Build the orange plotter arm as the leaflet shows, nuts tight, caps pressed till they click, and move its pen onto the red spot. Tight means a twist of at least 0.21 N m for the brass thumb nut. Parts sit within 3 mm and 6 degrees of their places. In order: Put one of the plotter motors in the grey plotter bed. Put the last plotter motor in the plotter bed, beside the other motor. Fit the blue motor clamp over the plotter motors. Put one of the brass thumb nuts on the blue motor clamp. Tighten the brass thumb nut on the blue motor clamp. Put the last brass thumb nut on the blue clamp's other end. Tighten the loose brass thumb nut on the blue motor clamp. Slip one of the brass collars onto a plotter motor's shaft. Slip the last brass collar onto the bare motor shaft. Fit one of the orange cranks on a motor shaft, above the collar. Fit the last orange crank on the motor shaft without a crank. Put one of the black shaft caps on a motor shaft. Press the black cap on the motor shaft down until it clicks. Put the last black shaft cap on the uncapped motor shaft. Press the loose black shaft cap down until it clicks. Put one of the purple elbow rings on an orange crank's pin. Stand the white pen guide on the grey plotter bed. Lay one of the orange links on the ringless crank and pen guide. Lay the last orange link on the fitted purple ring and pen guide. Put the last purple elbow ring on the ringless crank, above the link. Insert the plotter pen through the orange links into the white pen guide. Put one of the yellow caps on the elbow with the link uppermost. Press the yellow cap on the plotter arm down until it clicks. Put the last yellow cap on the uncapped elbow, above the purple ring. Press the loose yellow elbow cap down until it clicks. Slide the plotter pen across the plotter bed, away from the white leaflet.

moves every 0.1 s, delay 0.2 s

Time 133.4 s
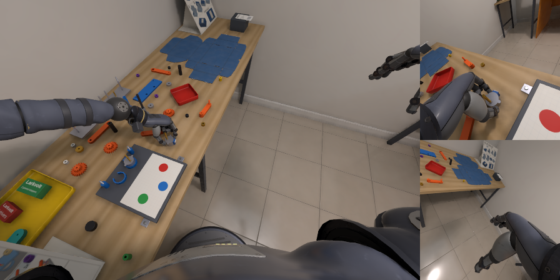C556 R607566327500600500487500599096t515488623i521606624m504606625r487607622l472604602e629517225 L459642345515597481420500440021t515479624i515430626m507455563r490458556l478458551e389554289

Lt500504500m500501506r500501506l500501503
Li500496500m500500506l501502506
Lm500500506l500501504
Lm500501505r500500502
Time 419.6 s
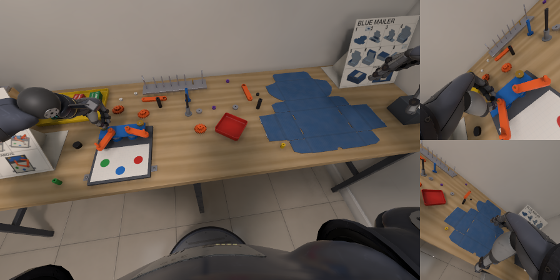C556 R607566327500600500487500599096t515488623i521606624m504606625r487607622l472604602e629517226 L404619347499600500501500400007t515466625i524442626m506446625r490457555l478458551e365557253

L500505500
L500507501
L500510501t499486495
L499509500
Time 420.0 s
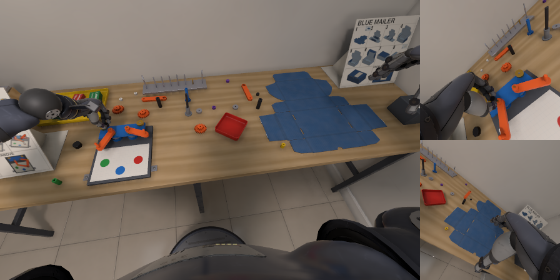C556 R607566327500600500487500599096t515488623i521606624m504606625r487607622l472604602e629517226 L404620347499600500501500400007t515466625i524442626m506446625r490457555l478458551e365556254

L499506500
L499504500
L500503500
hold
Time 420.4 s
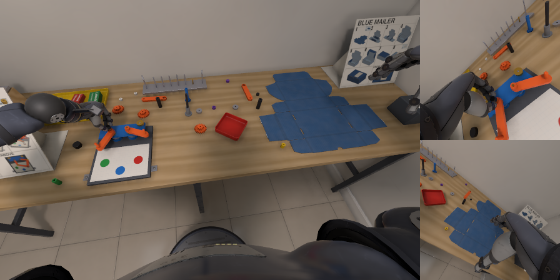C556 R607566327500600500487500599096t515488623i521606624m504606625r487607622l472604602e629517226 L404624348499600500501500400007t514466624i523443625m506446625r490457555l478458551e366558254

hold
L500500499
hold
L501501500
hold
